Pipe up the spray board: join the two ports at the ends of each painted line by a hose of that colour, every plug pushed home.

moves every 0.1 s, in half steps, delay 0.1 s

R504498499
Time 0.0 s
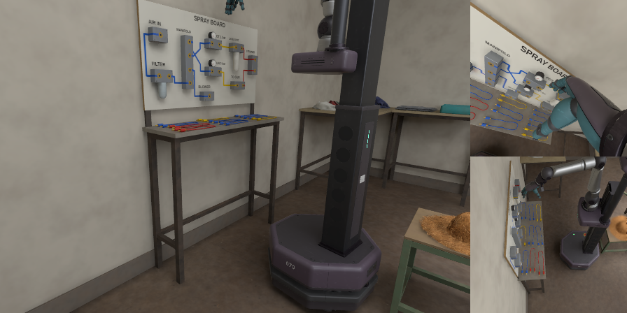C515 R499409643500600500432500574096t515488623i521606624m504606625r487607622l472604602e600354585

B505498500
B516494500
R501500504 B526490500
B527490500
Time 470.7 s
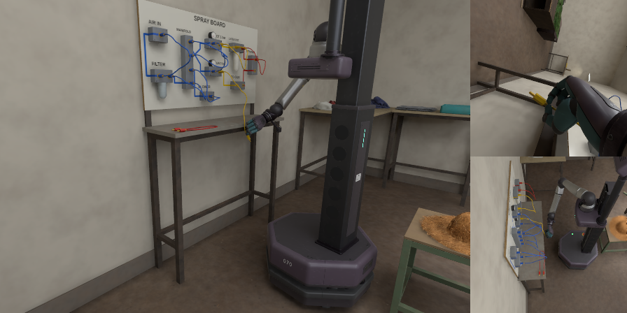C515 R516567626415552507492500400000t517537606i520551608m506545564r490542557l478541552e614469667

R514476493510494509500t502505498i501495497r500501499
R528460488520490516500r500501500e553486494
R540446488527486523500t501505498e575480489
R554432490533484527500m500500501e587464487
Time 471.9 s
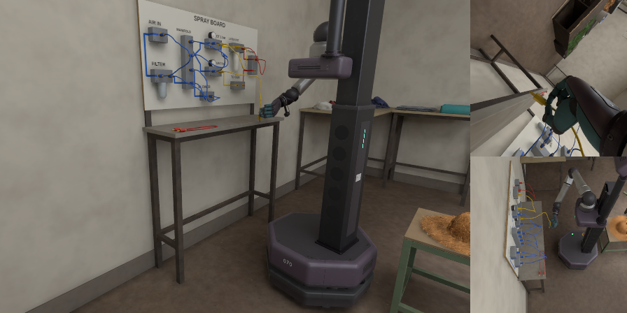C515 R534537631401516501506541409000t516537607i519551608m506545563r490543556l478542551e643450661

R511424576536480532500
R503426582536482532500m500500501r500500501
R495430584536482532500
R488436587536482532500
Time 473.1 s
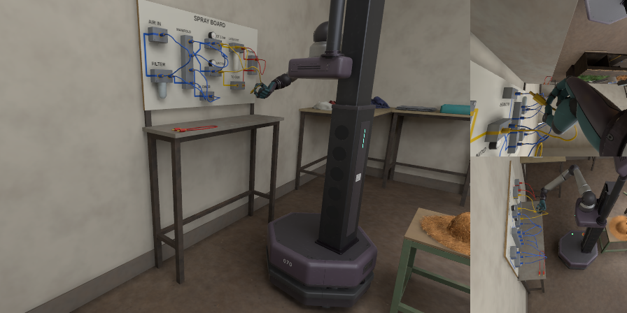C515 R529508668408477469496585448000t516536607i519551608m506545563r490543556l478542551e642445661

R446476571533484529500t501510495e436542524
R452484559530486526500t502511494i502490493e439540521
R460490543524488521500e448538516
R472494529
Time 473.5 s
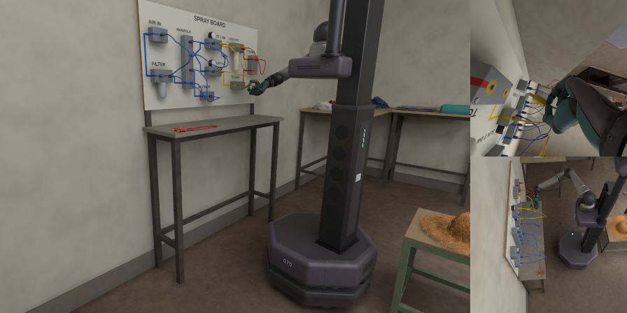C515 R520503682417469453485593465000t516537607i519551608m506545562r490543556l478542551e631451665

R484496514509496508500
hold
hold
hold
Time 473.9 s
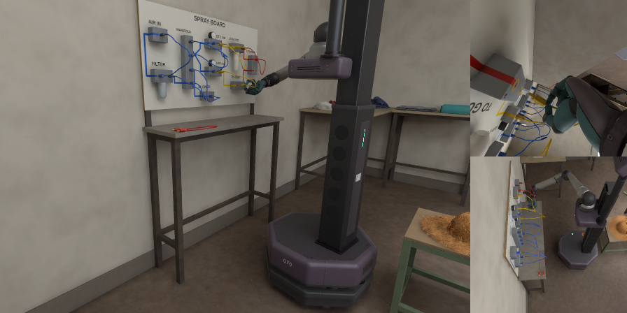C515 R516502685421468448481594471000t516537606i519551608m506545562r490543556l478542551e627454667

R501500497500502500500
hold
hold
hold
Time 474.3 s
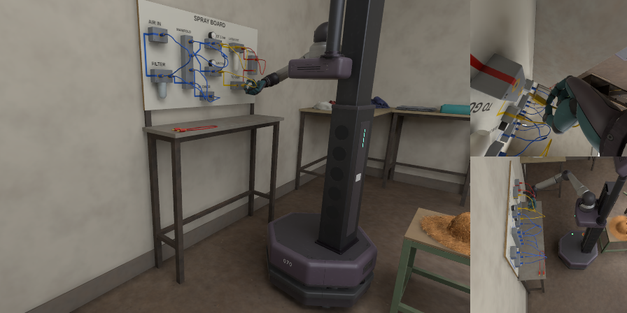C515 R516502685420468449480594471000t516537606i519551608m506545562r490543556l478542551e627454667

R491500499503492501500
R481500500504488505500
R476500504504488505500
R479500505503492503500
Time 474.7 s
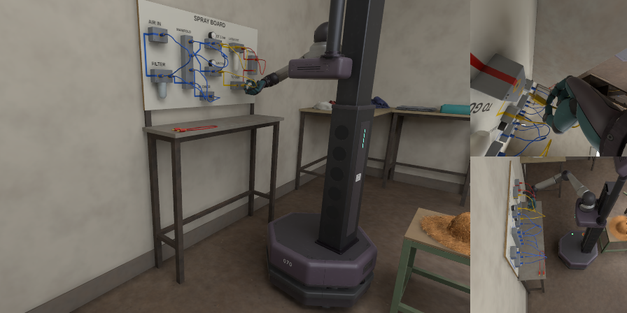C515 R515502685422468447480594472000t516537606i519551608m506545562r490543556l478542551e625455667

R484498508
R487498506
R490498508
R492500507
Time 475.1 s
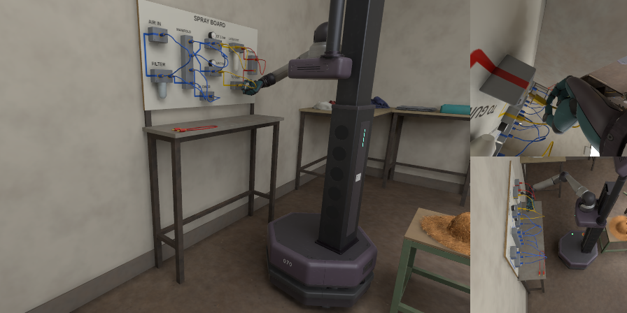C515 R512502686424467443480594472000t516537606i519551608m506545562r490543556l478542551e620456668

R495500510
R498502511
R499502511
hold
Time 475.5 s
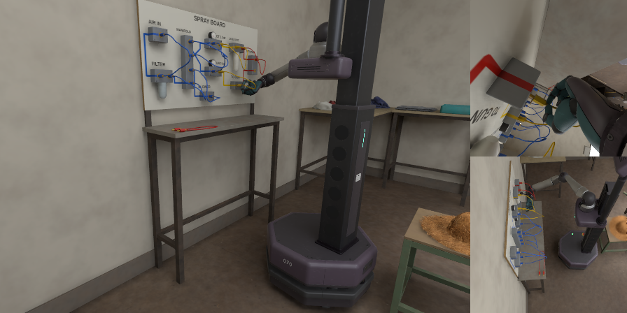C515 R511503688425467443480594472000t516537607i519551608m506545562r490543556l478542551e618456669

hold
hold
hold
R498498505493506492500
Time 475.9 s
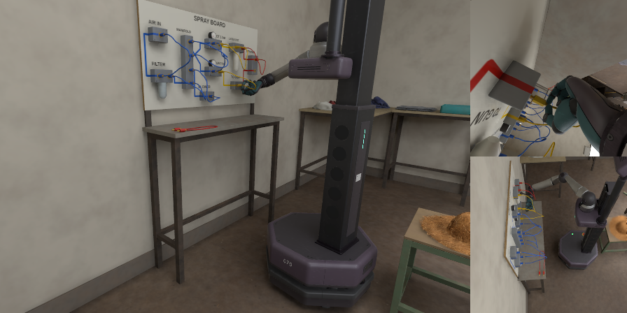C515 R512503688424467443480594472000t516537607i519551608m506545562r490543556l478542551e617457669

R494498506486512484500t504516491i503485489m500500501
R493498511481516477500t505521486i505481484
R490498514481518477500t505522486
R488498515485514482500t505522485i505480483
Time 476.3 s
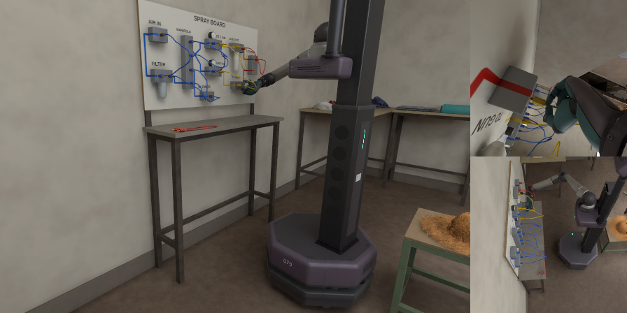C515 R511503689419470449486593467000t515537607i519551608m506545563r490543556l478542551e618455669

R485498518i505480484
R481498519
R480498522m500500499
R478496522i505479483
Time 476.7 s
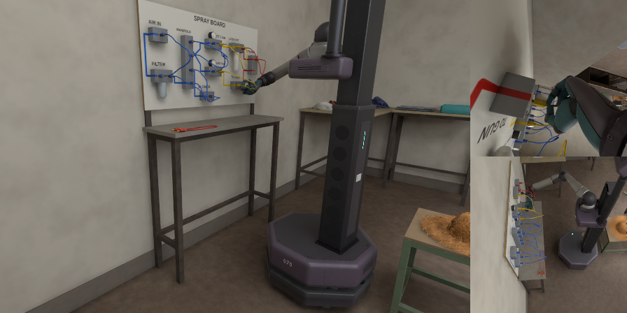C515 R510503690415472454490592462000t512538606i519552609m506545563r490543556l478542551e617452669

R476496523
R481496517
hold
hold
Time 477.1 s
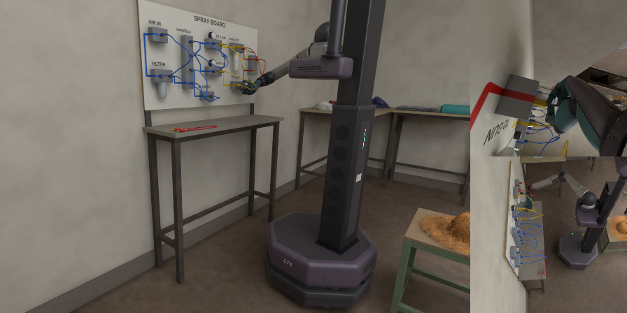C515 R510503691415473454491592462000t511538606i519552609m506545562r490543556l478542551e615453669

hold
R490498508500502500500t509520487i505479483
R498498501t508514491i503486488m500500502r500499502l501499501e510504499
R502500499t507502498i501501496m500499505r500499504l501499502
Rt506492501i499511499m500499510r500497507l501498507
R503502501t506490502i498513500m500500506r500498507
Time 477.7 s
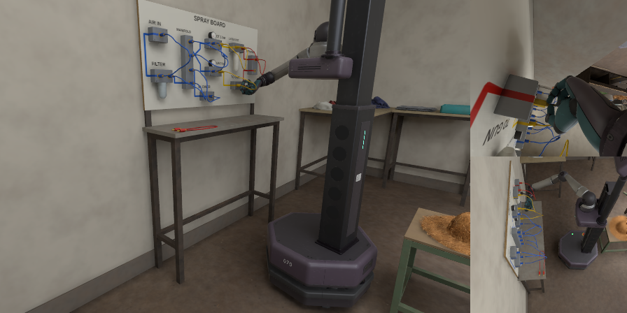C515 R510503691415472455490592462000t512538605i519553608m506544564r490542558l479541552e617453669

R505502502t506490502i498512501m500500506
R510500505t504493501i499504500m500500504l500500502
R517502511r500500502
R529506511t500501500
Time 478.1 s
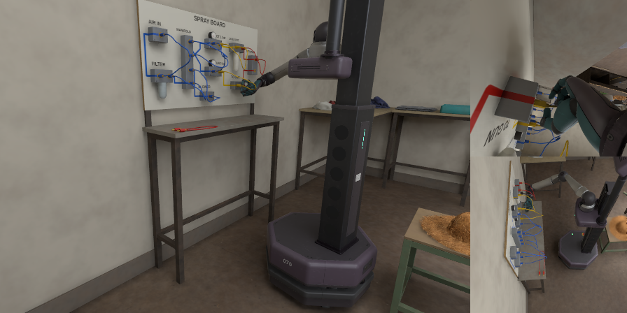C515 R510504692415472455490592462012t518528607i518566607m506543573r490540565l479540558e617453669

R539510510502500499500t499502500
R551506500506500500500
R557502489515502501500t499501500
R570496470526504502500
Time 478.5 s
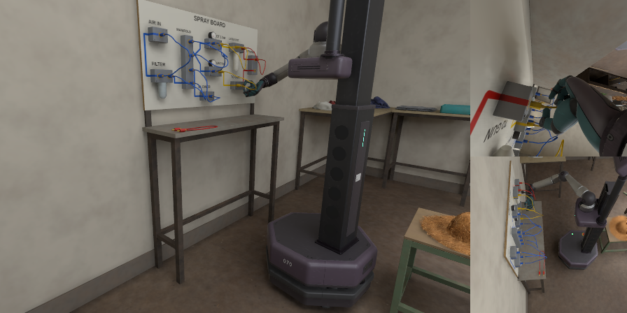C515 R514505694415473455490592462011t518528607i518565607m506543574r490540566l479540559e620453668

R582492455537504502500e611454466
R591492433543504502500
R595496414547502501500
R584502395549498500500
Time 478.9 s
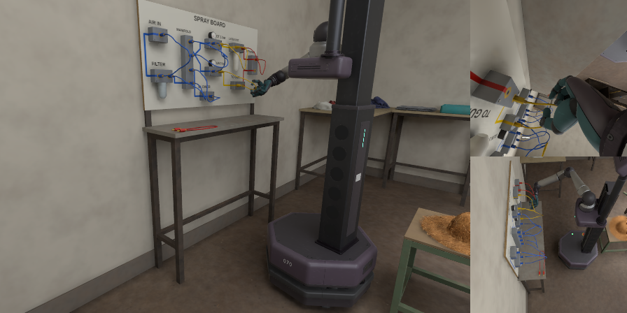C515 R527505688414479453488597479010t518529607i518565607m506543574r490540566l479540559e636447664

R571508380549496500500e606446432
R546516370548494498500e583456440
R525522364548492498500
R502528364550490498500
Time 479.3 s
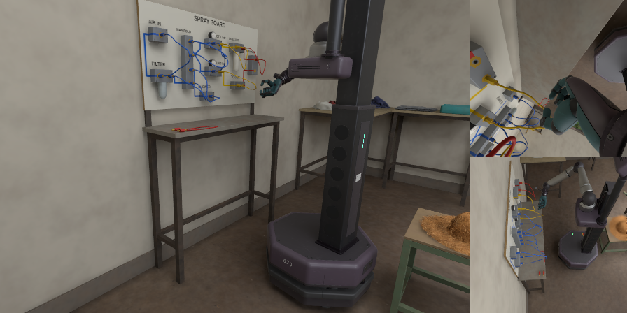C515 R539506671415492449488599504010t518529607i518565607m506543574r490540566l479540559e653438654

R483532364549488496500
R466536370549486496500
R450538373549484496500
R439540379549482496500
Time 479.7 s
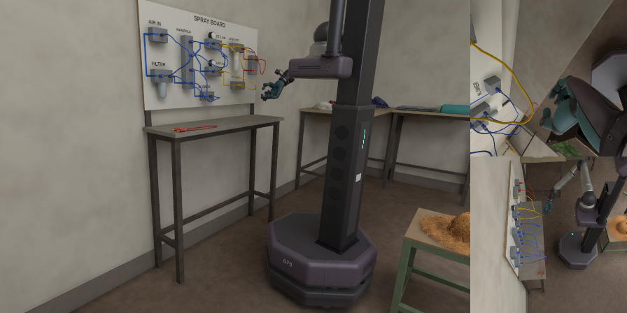C515 R539511653417506444489596527010t518529607i518565607m506543574r490540566l479540559e655432651

R433540384549482494500
R426538390547482495500
R424536395547480495500
R419536399549480494500
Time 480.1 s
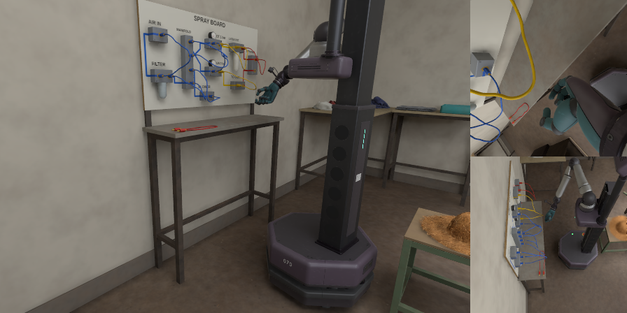C515 R528520632424525440487584552010t518529607i518565607m506543574r490540566l479540559e633421661

R416536402549478494500
R410536404549476496500
R407536403549474496500
R406536403549474494500
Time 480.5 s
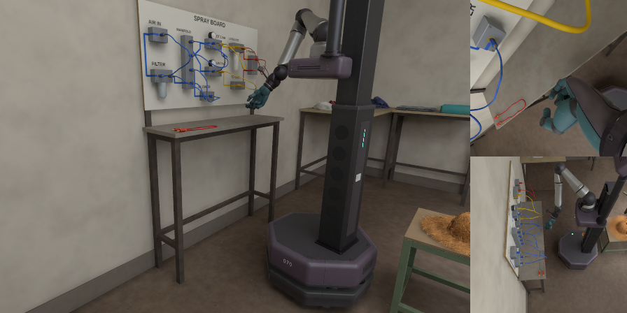C515 R515526617432543440482569570010t518529607i518565607m506543574r490540566l479540559e589413662

R403536402549474494500
R402534405547472495500
R400532405547472495500
R398530406544470493500
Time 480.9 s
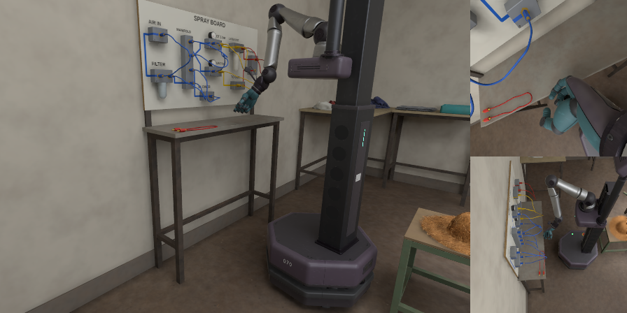C515 R501533602442560444473550582010t518529607i518565607m506543574r490540566l479540559e552412645

R396530407542470494500
R396528407540470495500
R397526409540470495500
R397522409539470495500
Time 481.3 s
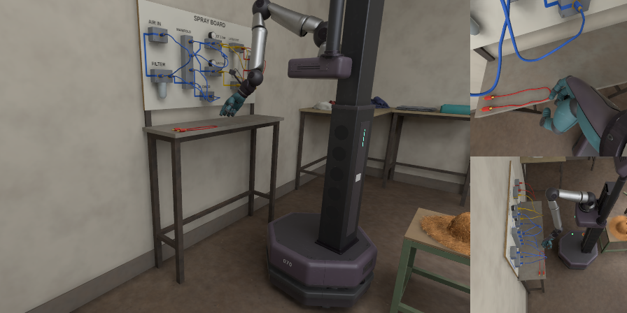C515 R485539588453574451460532586010t518529607i518565607m506543574r490540566l479540559e532412621

R397522409539468495500
R396520407537468496500
R397518409535468497500
R401512414532468495500
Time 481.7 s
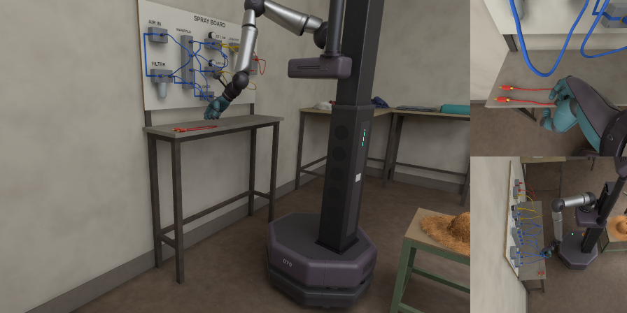C515 R470543576461583460448517584010t518529607i518565607m506543574r490540566l479540559e523415597

R412508422528470497500
R427508434524474496500
R445508449518480498500
R466506467513486500500
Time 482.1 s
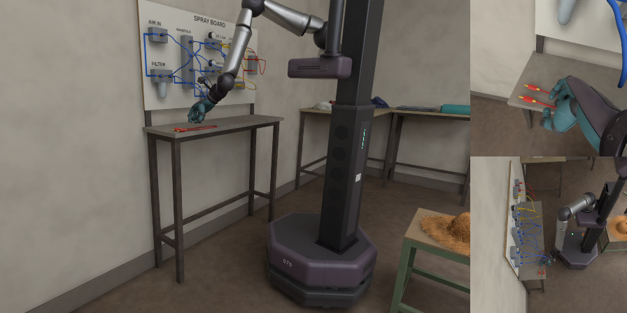C515 R454546562470590469434504575010t518529607i518565607m506543574r490540566l479540559e520419578

hold
hold
R499498498
R500498500500500500500
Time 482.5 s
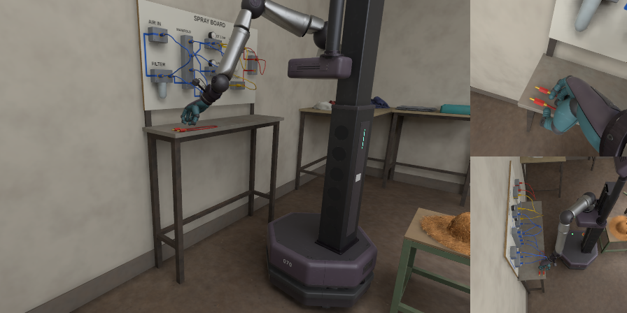C515 R449547558473592473429500571010t518529607i518565607m506543574r490540566l479540559e520421573

hold
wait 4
R504498501
R505498502
hold
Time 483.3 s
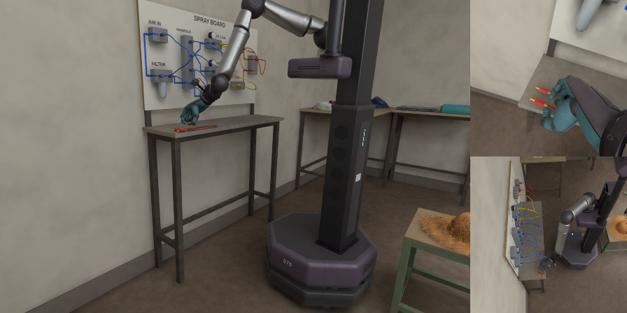C515 R449547558473592473429500571010t518529607i518565607m506543574r490540566l479540559e520421573

hold
hold
R506518494500502500500
R511534490500504500500
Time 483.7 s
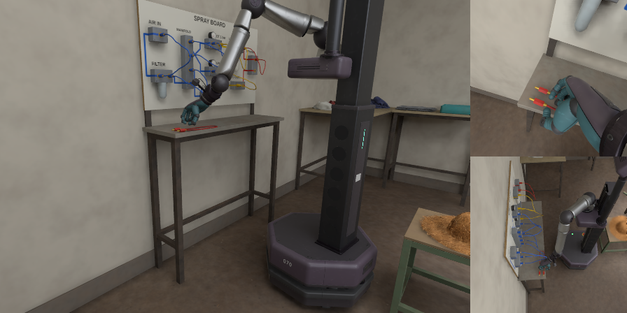C515 R449547559473592473429500571010t518529607i518565607m506543574r490540566l479540559e520421573

R509538490
R502526499
R496516506
R493508511
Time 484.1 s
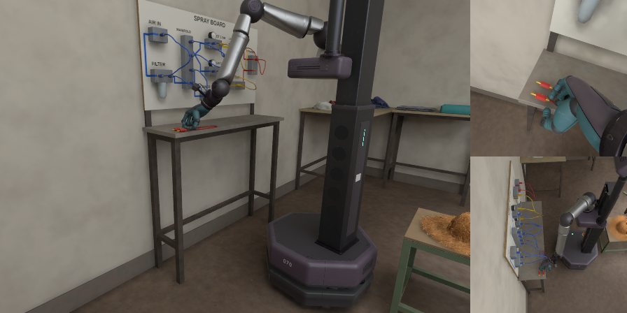C515 R450552558472592473430500572010t518529607i518565607m506543574r490540566l479540559e519425572

R493508511
R493506511
R492506509
R496504508
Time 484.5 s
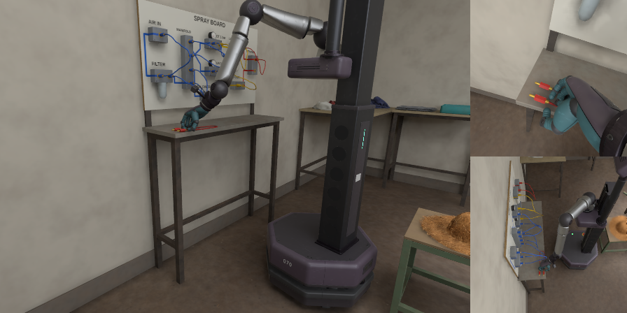C515 R449554559472592473430500572010t518529607i518565607m506543574r490540566l479540559e518427572

R499506504
R503506501i500499501
R504506499
R504506499
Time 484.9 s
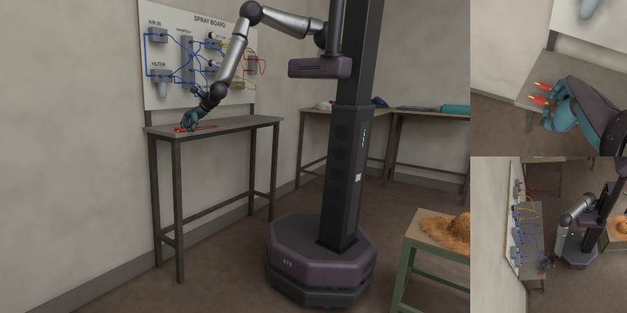C515 R448554560472592473430500572010t518529607i518565607m506543574r490540566l479540559e518428573

Rt500501500
hold
Rt499501500
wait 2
Rt499505500i500495500
Rt500505500
Ri501495500
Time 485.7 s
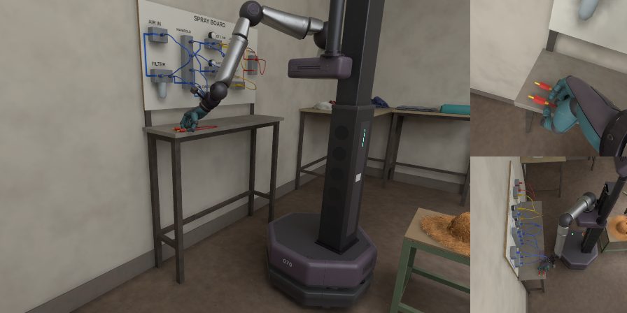C515 R448554560472592473431500572008t518530606i518563608m506543574r490540566l479540559e518429573

R504506499i501495500
hold
Rt499498501i500496501
Rt499497501i500496501
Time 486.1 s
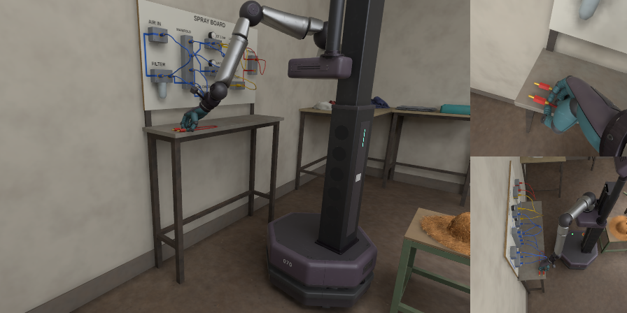C515 R448554560472592473430500572001t518534606i519557607m506543574r490540566l479540559e518429573

Ri500496501
Rt499500500i500499500
Rt500504499i501497498m500500499r500501499
Rt500508497i501494496m500500497r500500497l500500497
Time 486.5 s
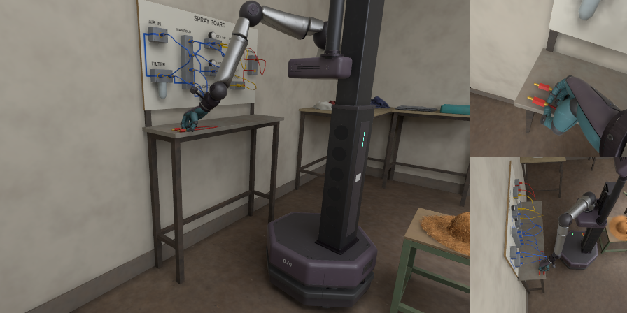C515 R448554560472592473431500572001t518533606i519553608m507543574r490540566l479540559e518429573

Rt500509497i501493496
R504500499t500509497i501493496m500500497r500500497
R504494501m500500497r500500497l501501498
R504484501i502492496m500500497r500500497l501501498
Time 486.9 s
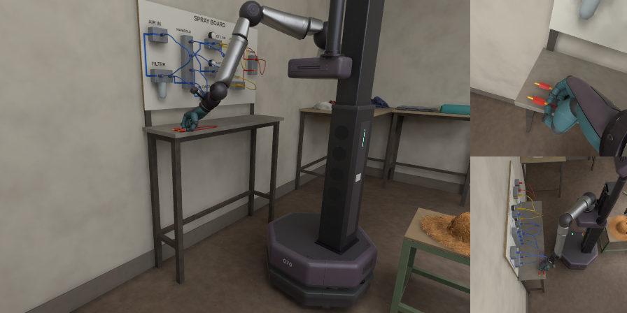C515 R448555560472592473430500572000t518536605i519553607m507544571r490540563l479540556e518429573

R504474501t501508496m500500497r500500497l500501498
R502462499t501506497i501494497m500500497r500500497l500500498
R502456499t500504499i497496499m500500497l500500498
R502460499m500500497r500501498l500501498
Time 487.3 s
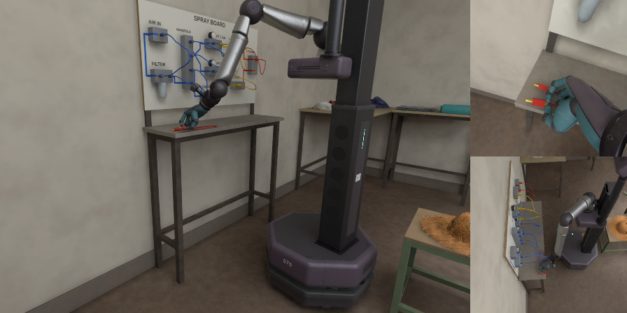C515 R448552560472592473430500572000t518536606i523552607m507544568r491540560l479541554e518426573

R502472499m500500497
Rt501505498i501495497m500501498
Rr499502499
hold
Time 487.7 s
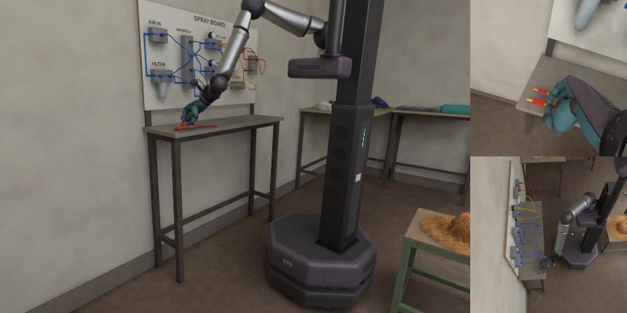C515 R448547560472592473431500572000t517536607i519552608m507544564r491541558l479542552e520422573

hold
R509494497495502504500
R516488492487502506500
R527480486480504511500
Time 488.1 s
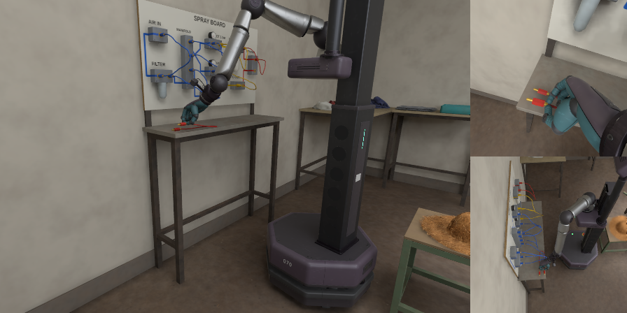C515 R448547559472592472431500572000t517536607i519552608m507545564r490542557l478542552e520421573

R533474480472504516500
R540466476465506521500
R545456470460506524500
R547448469455506524500
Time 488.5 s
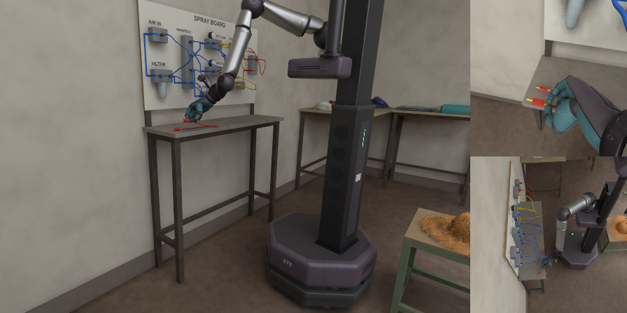C515 R453543556463584460433505574000t517536607i519552608m507545564r490542557l478542552e520419581

R546442467453508524500t501506498i501494497
R545436470450508521500
R543432472450510519500t501507497i501494496r500501499l500500499
R540426476449510518500t502508496i502492495m500500499
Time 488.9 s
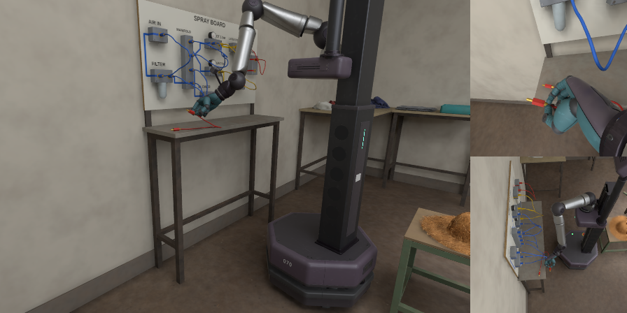C515 R459535551453569445434514574000t517536607i519552609m507545564r490542557l478542552e521419595

R537424479451510517500t502509495
R534420482451510517500t502510495i502491494
R531418485451510517500t501511494i499490493
R530414490450510515500t501507497i499493496
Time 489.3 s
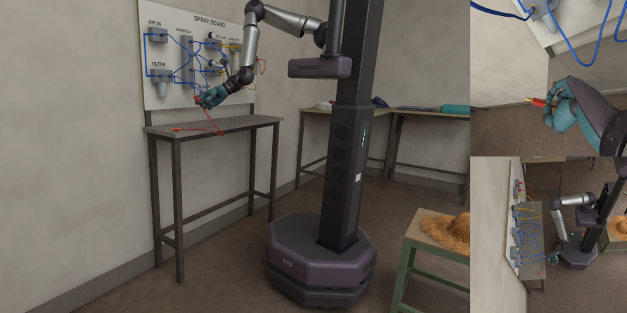C515 R465521547443546431437529572000t516536607i519552608m507545563r490543556l478542551e524418608

R528408490451510511500t502505498i501495497m500500502r500499501l501499501
R527400493451512506500m500500504r500499503l501499503
R524394496452512502500m500499504r500499503e544460555
R523388500453510497500m500499503r500499503l500499503
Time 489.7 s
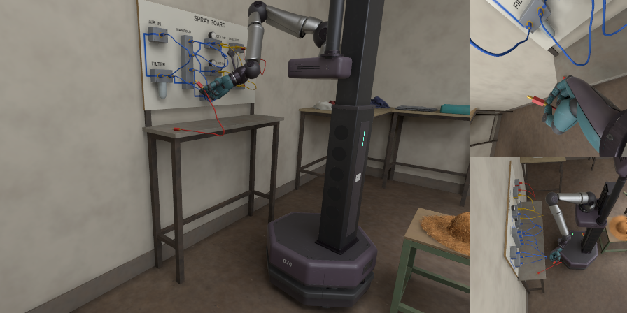C515 R468506546437524426440545566000t517536607i519552608m507544565r490542558l479541553e529417618

R522386503454510495500
R522384507454510495500r499500500l501500500
R522384509454510495500m500501499r500501499l500501499
R521382512455510492500r500501498l500501498
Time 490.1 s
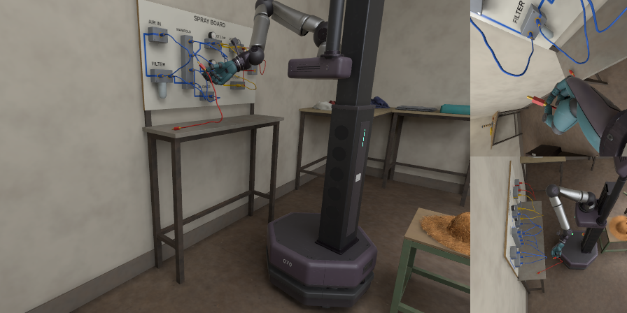C515 R471487546433506426445562556000t517536607i519552608m507543567r490542560l479540554e537409627

R522380514456508490500m500501498
R525378517458506487500
R528378520457506485500
R530378526458506483500
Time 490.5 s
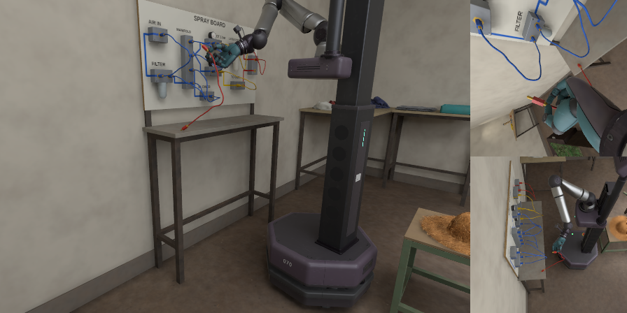C515 R474468549429493430451577542000t517536607i519552608m507545565r490542558l478541553e550399634

R534382531458506483500
R543394546460506482500
R555416561461506484500
R568456580463504485500
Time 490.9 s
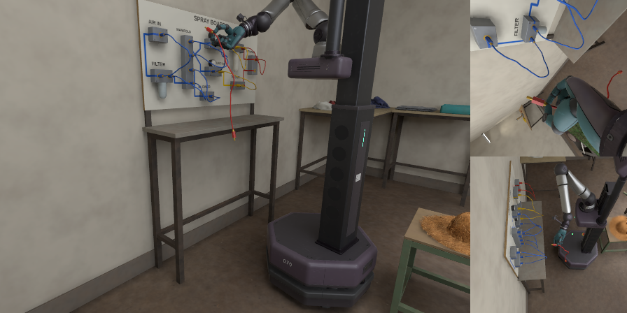C515 R479450554425486435461589525000t517536607i519552608m507545565r490542558l478541553e570388638

R576498592466504486500m500500501l501500501
R578536598466504488500m500500502r500499501
R578560598468504488500
R577572594468504488500
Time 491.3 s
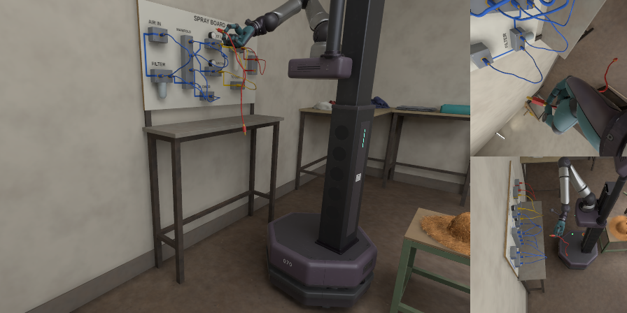C515 R490450569422480440469595508000t517536607i519552608m507544566r490542559l479541554e591392650

R578578592468504488500
R577580590468504488500m500500499r500501499l500500499
R577582590470504487500
R575582588470504487500
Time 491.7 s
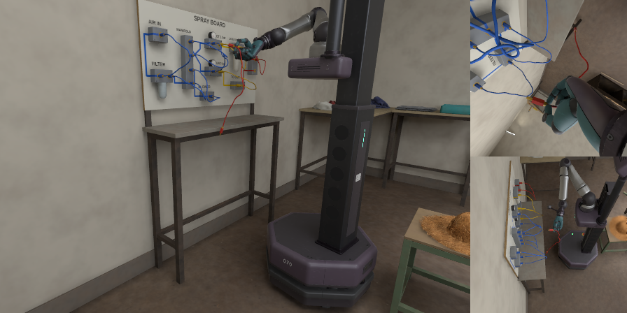C515 R501462584419476446476597492000t517536607i519552608m507544566r490542559l479541553e611412663

R575582590470504487500
R574578593470504487500m500500501r500500501l500500501
R577576594470504485500r500499501
R579572595473504488500m499499502r500499502e600522457
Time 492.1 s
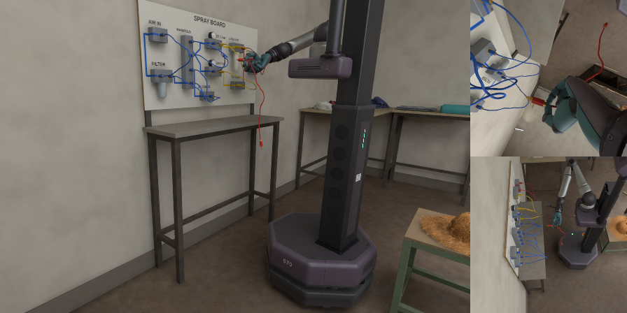C515 R513475599416473452482596477000t517536607i519552608m507544566r490542559l478541553e633425662

R582570599477504489500l501499501e594514455
R586566602
R588562603m500500501
R591556606
